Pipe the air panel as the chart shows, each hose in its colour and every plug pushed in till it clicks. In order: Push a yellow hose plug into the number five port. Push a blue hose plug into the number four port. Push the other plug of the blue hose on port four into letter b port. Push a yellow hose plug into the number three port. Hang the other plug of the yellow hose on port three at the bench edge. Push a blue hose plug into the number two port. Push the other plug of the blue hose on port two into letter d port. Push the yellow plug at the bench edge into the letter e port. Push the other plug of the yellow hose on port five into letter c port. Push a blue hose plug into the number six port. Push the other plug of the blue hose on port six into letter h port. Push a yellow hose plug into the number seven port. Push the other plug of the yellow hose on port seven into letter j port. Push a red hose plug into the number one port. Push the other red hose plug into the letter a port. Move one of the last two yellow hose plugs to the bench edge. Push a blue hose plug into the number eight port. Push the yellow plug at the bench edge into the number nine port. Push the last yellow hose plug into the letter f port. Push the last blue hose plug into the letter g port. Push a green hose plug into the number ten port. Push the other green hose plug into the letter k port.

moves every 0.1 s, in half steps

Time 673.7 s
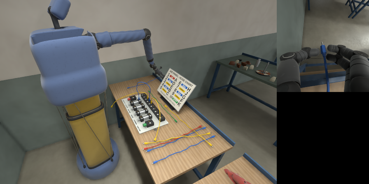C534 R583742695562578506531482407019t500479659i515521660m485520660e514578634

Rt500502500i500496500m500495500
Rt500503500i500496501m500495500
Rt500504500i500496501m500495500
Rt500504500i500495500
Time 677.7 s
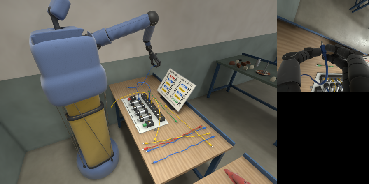C534 R553682657540590485560461430004t500485659i515514661m485509659e526535586

R434472404478488521500e495468466
R433478406478488521500e496476468
R428486406478488521500e498482474
R427500408480488520500e499490481
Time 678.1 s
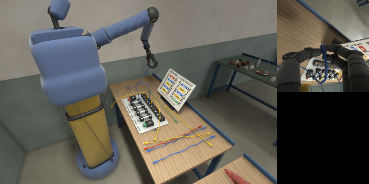C534 R539677638530592475572461442004t500485659i515514661m485509659e525528576

R428512409480488520500e500494487
R432528408481486521500e501502494
R444540407481488521500e505510496
R454550405482488523500e506516501
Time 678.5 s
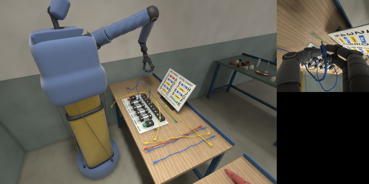C534 R527681621522592468581464453004t500485659i515514661m485509659e525527572

R463556403484488522500e507520500
R472558401485490521500e508522501
R475560399487490520500e508524504
R479562401487490517500e510528507
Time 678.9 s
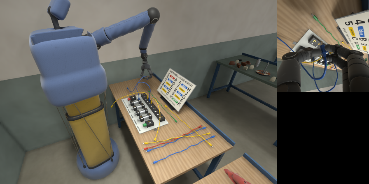C534 R520696598511590458590473465004t500485659i515514661m485509659e526530571

R481566404489490516500e511534512
R485570409492492516500e510540517
R487574415491492514500e514548522
R490570433494494512500
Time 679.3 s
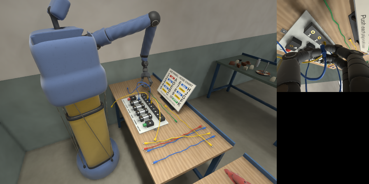C534 R517711579504588452594481473004t500485659i515514661m485509659e528537573

R491564454496496508500
R494550472498498504500
R495536486e505536524
R496518495e504524509
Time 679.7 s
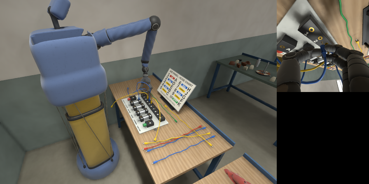C534 R516723572502587450596484475004t500485659i515514661m485509659e530545579

R497504500500500500500
hold
hold
hold
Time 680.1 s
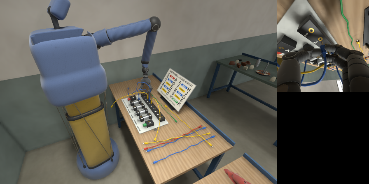C534 R516724572502587450596484475004t500485659i515514661m485509659e530546579

hold
R497498502
R495498504
hold
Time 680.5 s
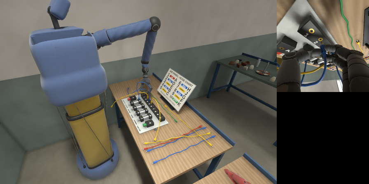C534 R516724572502587450596484475004t500485659i515514661m485509659e530546579

hold
hold
hold
hold
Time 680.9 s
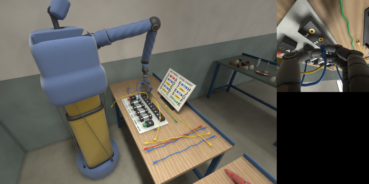C534 R516724572502587450596484475004t500485659i515514661m485509659e530546579

hold
R497502500490500500500
R496508501477500499500
R492514503472500499500
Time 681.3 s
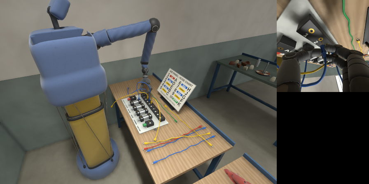C534 R516725572502582442596482477004t500485659i515514661m485509659e529550587

R494512505473500497500e482554610
R496506501482500499500
R496500498
hold
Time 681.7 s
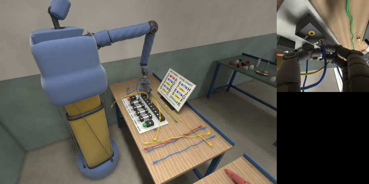C534 R515727572502575434595479479004t500485659i515514661m485509659e527556600

hold
hold
hold
R500500500
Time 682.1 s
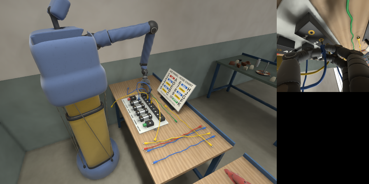C534 R515727572502575434595479479004t500485659i515514661m485509659e527556600

hold
R499498498
hold
hold
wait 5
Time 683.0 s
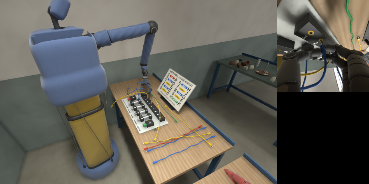C534 R515727572502575434595479479004t500485659i515514661m485509659e527556600

R496496498
hold
hold
hold
R497500502e496504515
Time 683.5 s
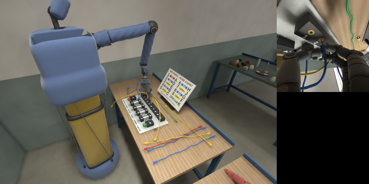C534 R515727572502575434595479479004t500485659i515514661m485509659e527556600

R495504504503500500500e492504526
R496506501e491504529
R496506495e491506529
R496504495
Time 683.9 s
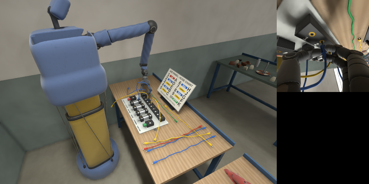C534 R515729571502576435595479479004t500485659i515514661m485509659e526556604

R496502495
R498502497
R499504498e492510526
R498502501
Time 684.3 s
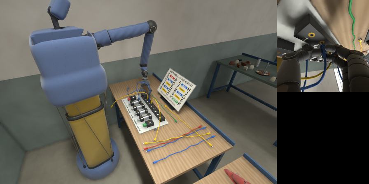C534 R515730571502576435595479479004t500485659i515514661m485509659e525556607

hold
hold
hold
hold
hold
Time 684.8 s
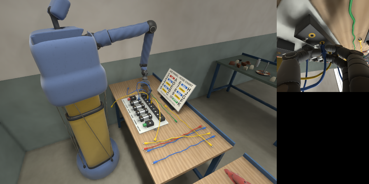C534 R515730571502576435595479478004t500485659i515515661m485509659e525556607

hold
R498498497t500505497i500495498m500499500
Rt500508495i500492496m500496498
Rt500512493i500489495m500493497
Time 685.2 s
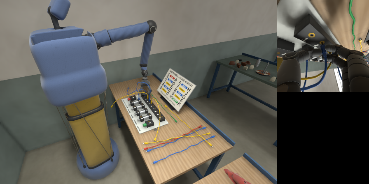C534 R515730571502576435595479478002t500487658i515515661m485507659e525556607

Ri500488494m500493496
R497502500i500487494m500496498
R499506498t500509495i500488494
R499508498t500508496i500489495m500499499
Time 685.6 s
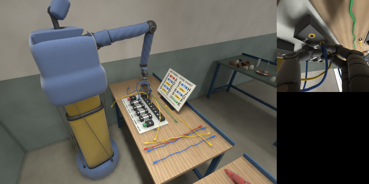C534 R515730571502576435595479478000t500487658i515515661m485504657e525557608

R499510498t500509495i500488494m500498499e489514533
Rt500510494i500487494m500497498e490514530
hold
Ri500486494
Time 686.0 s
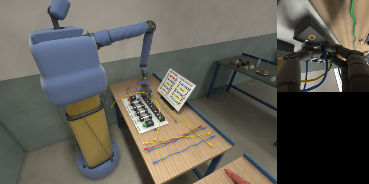C534 R515731571502576435595479478000t500487658i515515661m485503657e524557611

hold
hold
hold
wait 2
R497500500t500509495i500487494m500499499
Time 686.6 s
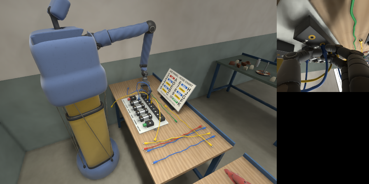C534 R515731571502576435595479479000t500487658i515515661m485503657e524557611

R497498500t500503497i500493496m500505501
R497498500t500496500i500500498m500512503
R497496500500498497500t500493501i500503499m500515503
R499490498508496491500t500493501i500504499m500513502
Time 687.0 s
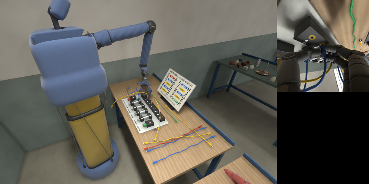C534 R515731571503577436595478479011t500482659i515517660m485515660e524557611

R499482496516494485500t500494501m500507501
R501478494523492481500t500498500i500501500m500502500
R501478494523492481500e507470462
R499486496513496488500t500501500m500499500
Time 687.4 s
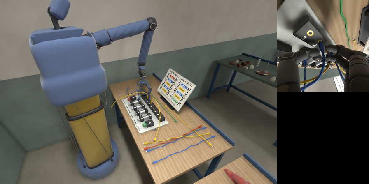C534 R516728571515583447593470480018t500479659i515519660m485519660e525550604

R499494498
R501498502502500499500
hold
hold
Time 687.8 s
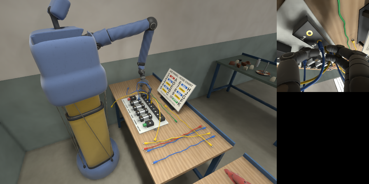C534 R516728571517584449593469480017t500480659i515519660m485519660e525549602

Ri500496500m500496500
Ri500495500m500495500
Ri500495500m500495500
R497498500i500495500m500495500
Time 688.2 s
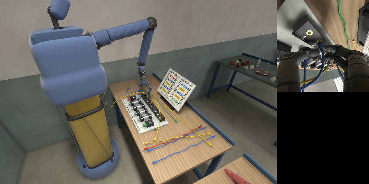C534 R516728571517584449593469480012t500480659i515514660m485514660e525549602

Ri500495500m500495500
Ri500495500m500495500
Rt500501500i500498500m500498500
Rt500507497i500496498m500496498
